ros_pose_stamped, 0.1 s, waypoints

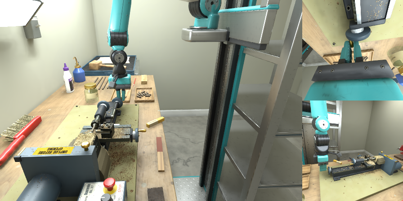R 608 -5 50, 0 0 -100, 100 0 0, 10. Camera 502 785 385, -4 -91 -41, -100 4 0
pose: {position: {x: 0.6081, y: -0.0049, z: 0.0500}, orientation: {x: 0.707, y: 0.707, z: 0.000, w: 0.001}}
gripper: {position: 0.0095}

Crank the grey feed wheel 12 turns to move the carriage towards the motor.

pose: {position: {x: 0.6380, y: -0.0049, z: 0.0541}, orientation: {x: 0.705, y: 0.709, z: 0.004, w: 0.002}}
gripper: {position: 0.0069}
